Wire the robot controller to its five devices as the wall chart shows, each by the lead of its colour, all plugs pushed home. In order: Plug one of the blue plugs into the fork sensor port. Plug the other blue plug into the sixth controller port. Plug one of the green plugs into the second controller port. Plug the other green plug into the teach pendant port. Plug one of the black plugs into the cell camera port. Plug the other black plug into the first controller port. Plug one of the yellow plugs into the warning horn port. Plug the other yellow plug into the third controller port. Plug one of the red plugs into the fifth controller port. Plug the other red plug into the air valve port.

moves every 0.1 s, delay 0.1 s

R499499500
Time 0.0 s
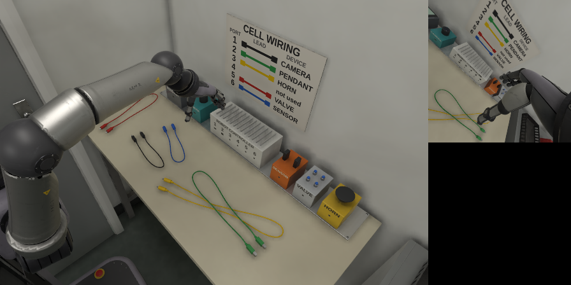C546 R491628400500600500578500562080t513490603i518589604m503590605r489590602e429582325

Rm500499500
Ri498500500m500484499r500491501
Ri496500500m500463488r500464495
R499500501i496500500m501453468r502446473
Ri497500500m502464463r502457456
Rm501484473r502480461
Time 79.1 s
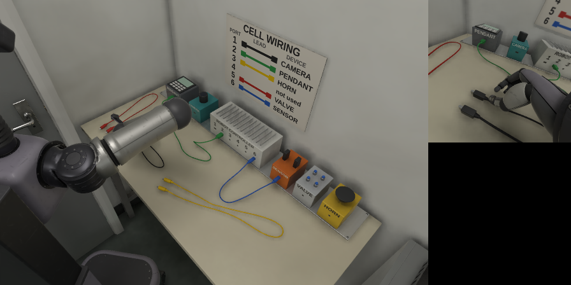C546 R426715467472585545585500553002t513529603i514550604m506537562r492534554e472636406

Rt501506499i501494499m500500499r500500499
Rt499492503i498508503m500500501r500500502
Rr500500501
hold
hold
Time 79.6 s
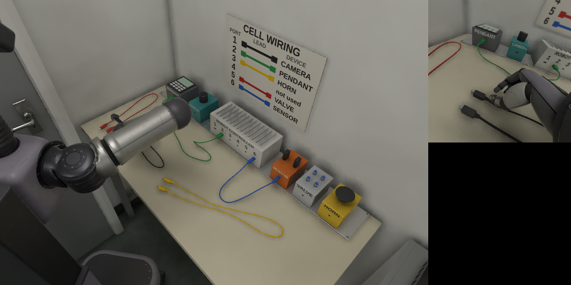C546 R426715467472585545585500553006t513526605i513553606m506536562r492534555e472636406

R496501504500499500500
R493504508500497500500
R490509512500496500500
R490513513500495499500
R492516511
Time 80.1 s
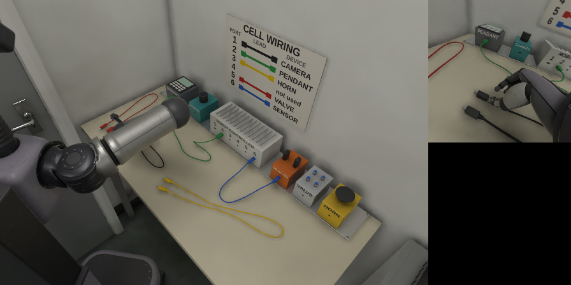C546 R424717470470585544583500556008t512525605i513554606m506536562r492534555e469637409

R494516508
R496514503
R497510501
R498506500
hold
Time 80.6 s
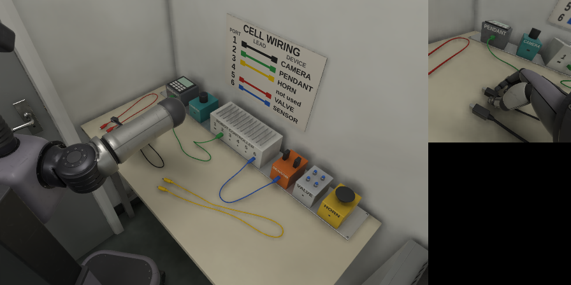C546 R422723472470585543582500558008t512525605i513554606m506536562r492534555e467640412

hold
hold
Rt500499500
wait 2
Rt500505500i501494500
hold
Ri501493500
Rt499502500
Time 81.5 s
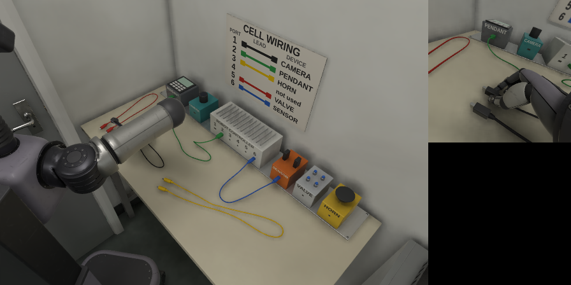C546 R422723472470585543582500558003t513528605i513550606m506536562r492534555e467640412

Rt500509497i502490496r500500499
Rt501518493i503482492m500500497r500500497
Rt502525489i504477488
hold
Rt501517494i503484493m500500497r500500498
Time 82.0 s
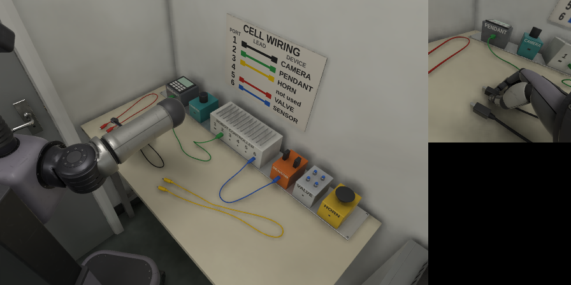C546 R422724472470585543582500558000t514529604i514548605m506536559r492534552e467640412

Rt500510497i501490496r500500498
Rm500500497r500500498
Rm500500497r500500498
Rr500500498
hold
R499499500m500501498r500501498
R499492500
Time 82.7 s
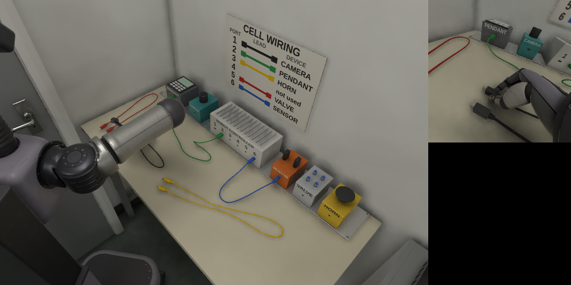C546 R422724472470585543582500558001t514529604i513548605m506537555r492534549e467640412

R500483500499500501500
R503470501498503503500
R507462501496507507500r500501499
R512463502493514512500
R516470503490519518500
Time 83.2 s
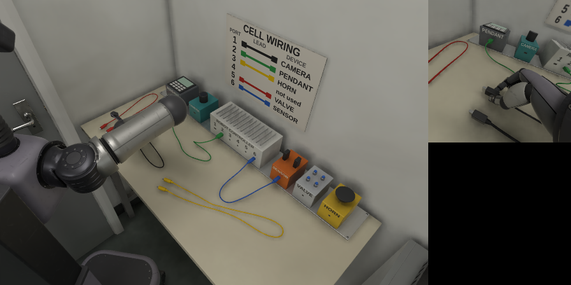C546 R424714473468585542584505553002t513529604i513548605m506538553r492535547e470633407

R518480504489522522500
R519486504490523524500
R520491504492524525500e515503480
R520493504494524525500e515507480
R520497503496524526500t501512496i502488496
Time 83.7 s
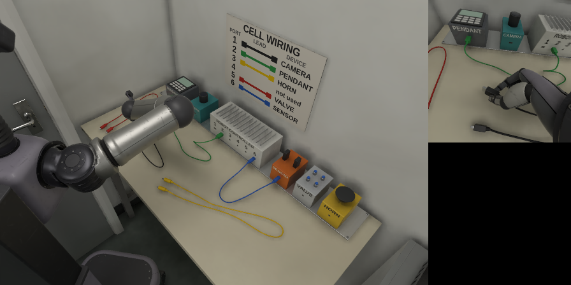C546 R431706474454578544589540521002t513529604i513548605m506538553r492536547e476632399

R520498503497524526500t501511496i502490496
R521500502499524526500
R520500502501524526500i502489496
R520501502503524525500
R520502503505524525500
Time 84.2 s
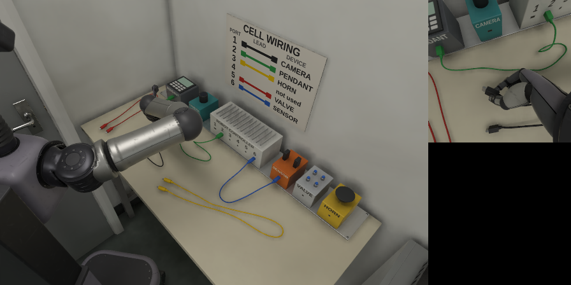C546 R440705476446559560569572492001t513529604i514549605m506538553r492536547e481636390

R520503503507524525500
R520504503509524525500
R520505503511524524500
R519506504512524523500
R519508505514524522500
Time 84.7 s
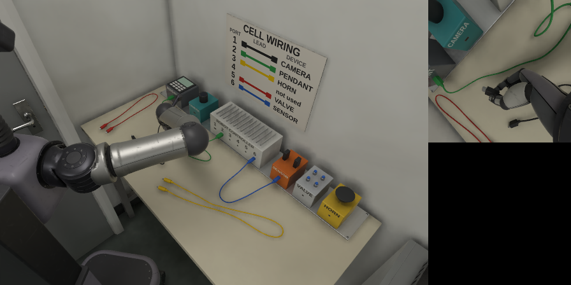C546 R450707479457528586529594484001t513529604i514549606m506538553r492536547e485641382

R520510507515524520500
R522513509515522518500
R522516511513518515500t503512496i502486495
R520517512509512510500t503515495i503484494
R517517511505507505500t503517493i503482492
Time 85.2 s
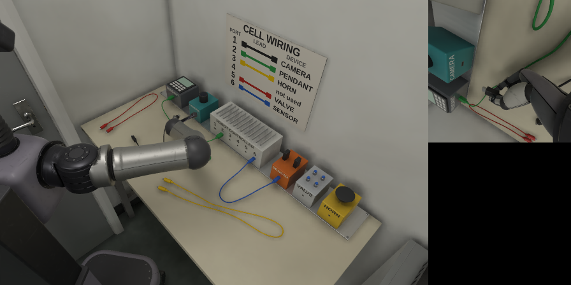C546 R459711483479503598503600497001t513529604i514548606m506538553r492536547e485650379

R512513509t502515495i502484494
R508509506t502510497i499489496m500500499
hold
hold
hold
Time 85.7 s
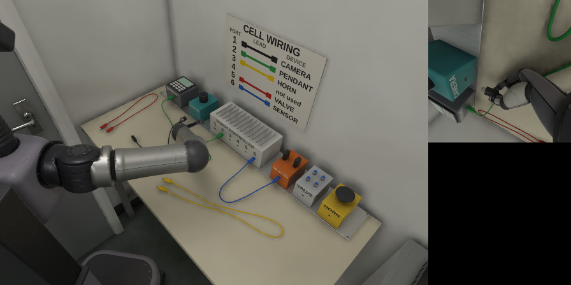C546 R464715486483500599500600500002t514529604i514548606m506538552r492536547e484653381

hold
hold
hold
hold
R503499505498501500500
R507499510497502501500
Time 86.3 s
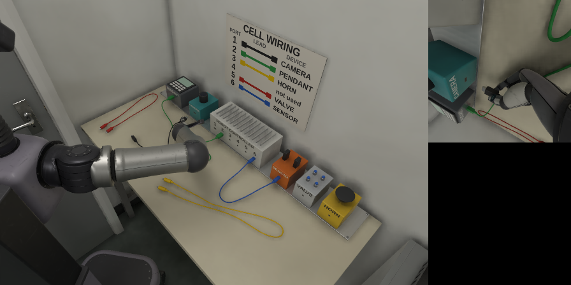C546 R464716486483500599500600500002t514529604i514548606m506538552r492536547e484653382

R510498513497502501500
R511498513
R510498510
R507498507499500500500
R504499503
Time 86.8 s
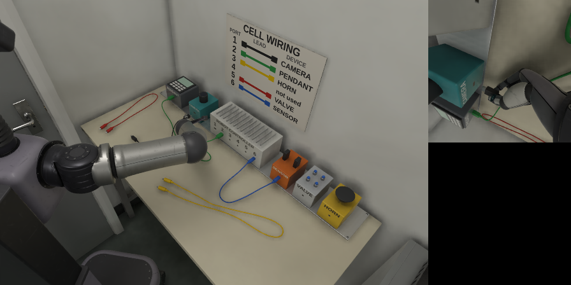C546 R469715491485503599499600497002t514529604i514548606m506538552r492536547e482649388

hold
hold
R499499500
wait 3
R500499501500500498500
R501499501499500497500
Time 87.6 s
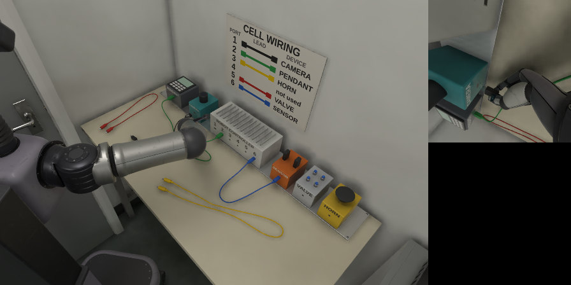C546 R469715492485504599499600496002t514529604i514548606m506538552r492536547e482648389

R502499502
R502499502
R502499502
R503499503
R503499503
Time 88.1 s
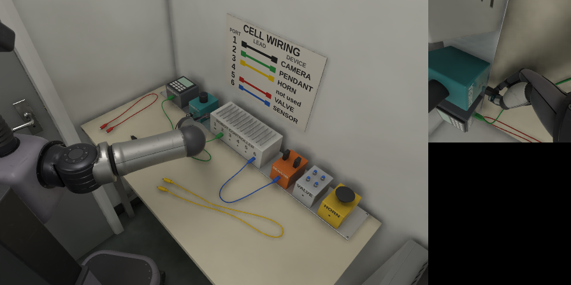C546 R471715493485505599502600495002t514529604i514548606m506538552r492536547e481647390

R503499504
R503500503
R504499504
hold
Rt503513496i502487495
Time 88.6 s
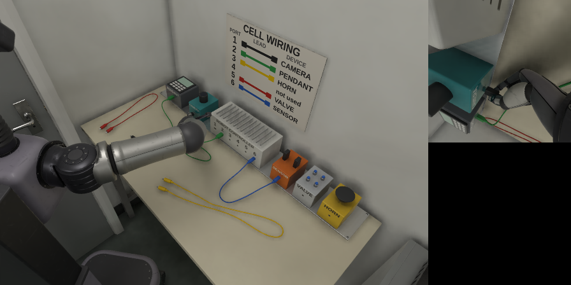C546 R472715494485505599502600495001t513529604i514548606m506538552r492536547e480645393

Rt503515495i502485494
Rt503517493i503482492
Rt504520492i504480491
Rt504522491i504478489
R502499502t505527487i506473485
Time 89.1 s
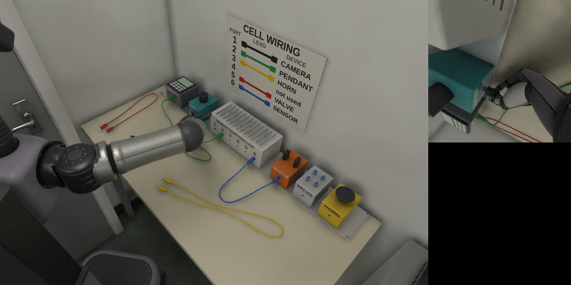C546 R472715494485505599502600495001t513529604i514548605m506538552r492536547e480645393

R503499503t505528486i506472484
R505498504t505529486i506471484
R505498505
R506498505
R506497506
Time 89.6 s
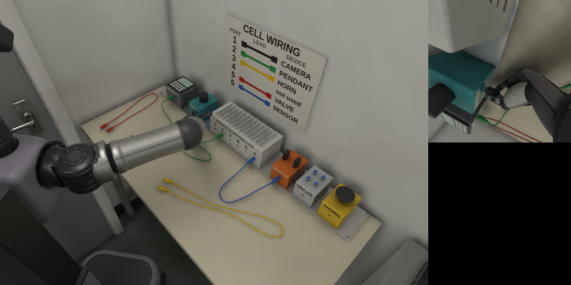C546 R473715495484505599502600495000t512531604i513548606m506538552r492536547e479644394

R507497506
R507497506
R505498505
hold
R505498506
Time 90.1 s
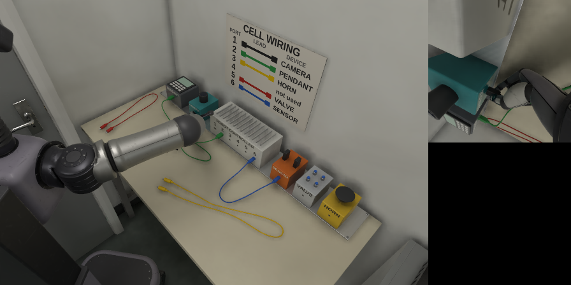C546 R474715495484505599501600495000t512531604i513549606m506538552r492536547e479642396

hold
hold
hold
R502498503
R500498501t508527486i507470483
R499499499
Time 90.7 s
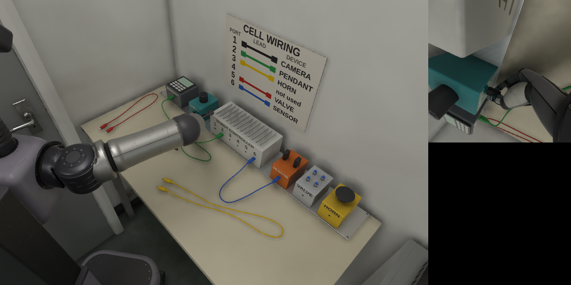C546 R474715495484505599501600495000t512531604i513549606m506538552r492536547e479643395

R498499498t506521491i505476489
Rt501508498i502492498
R499499499t498500500i500501500
Rt499498500i500502500
Rt499497499i499503499
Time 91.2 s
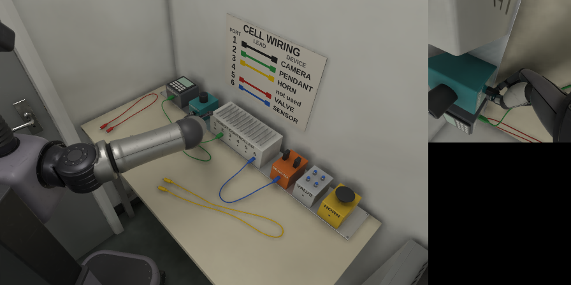C546 R474715495485505599502600495002t513529604i513551606m506538552r492536547e480644394

Rt499496499i499504499
Rt499494500i499506499m500499504r500499504
Rt500496501i500504500r500498505
Rm499499506r500498507
hold
